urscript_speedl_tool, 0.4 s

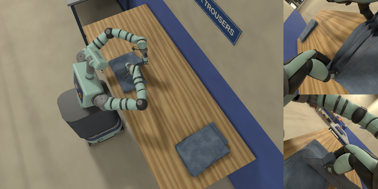R -160 1549 1013, -9 98 18, -44 -20 88, 2, tips 13 34 103, 17 49 105, 3 49 105. L -19 1549 1084, -9 98 17, -44 -19 88, 4, tips 14 -32 103, 18 -50 105, 4 -49 105. Base. Camera 1710, -2 90 45, 100 3 0

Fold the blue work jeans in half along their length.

speedl(in_tool([0.000, -0.069, 0.056, -0.29, -0.01, 0.00]), a=5) # right
rq_move(255) # right
set_thumb([0.000, 0.000, 0.000]) # right
set_index([0.000, 0.000, 0.000]) # right
set_middle([0.000, 0.000, 0.000]) # right
speedl(in_tool([0.001, -0.068, 0.054, -0.29, -0.01, 0.00]), a=5) # left
rq_move(255) # left
set_thumb([0.000, 0.000, 0.000]) # left
set_index([0.000, 0.000, 0.000]) # left
set_middle([0.000, 0.000, 0.000]) # left
set_base([0.000, 0.000, 0.000])
